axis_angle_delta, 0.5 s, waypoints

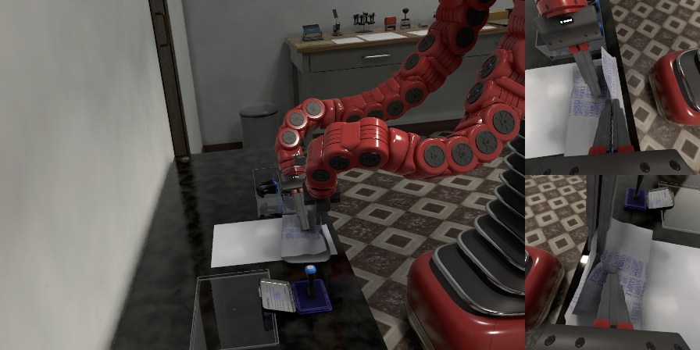R 597 35 496, -7 64 -76, 100 10 0, 0. L 563 80 534, -5 -51 -86, -100 7 1, 2. Camera 726 1094 1075, -3 -93 -37, -99 7 -9

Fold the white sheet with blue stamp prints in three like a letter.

right position: -0.1 0.0 -0.2; rotation: -0.85 0.43 0.30 0.2
left position: 0.5 -0.3 0.4; rotation: 0.13 0.99 0.00 5.0; gripper: 0.0
